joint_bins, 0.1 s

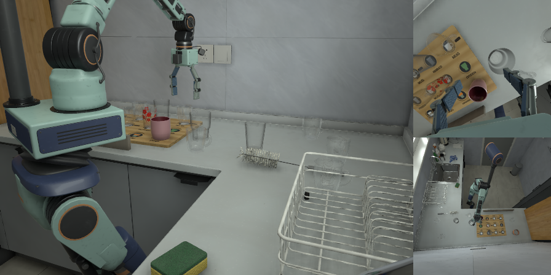R joints -35 41 -16 88 14 53 5, 538 229 184, 0 1 -100, 17 -99 -1, 112. Torso joints 380. Base. Camera -273 -868 447, 61 73 -31, 76 -65 -1

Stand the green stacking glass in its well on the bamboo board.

137 129 131 129 127 125 113 207 128 128 128 128
